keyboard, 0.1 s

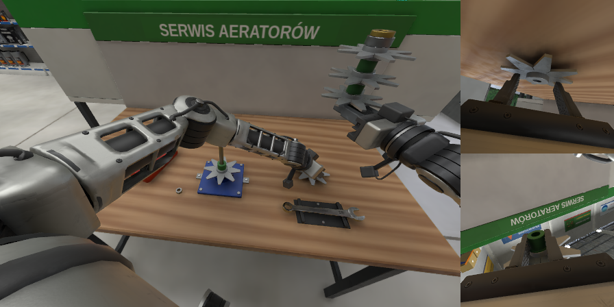R 270 192 367, -28 1 96, -96 0 -28, 26. L 300 468 420, 62 70 37, -51 0 86, 62. Base. Head 27 43. Camera 498, 0 68 73, 100 0 0

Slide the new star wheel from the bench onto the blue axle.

R> x10 L> x27
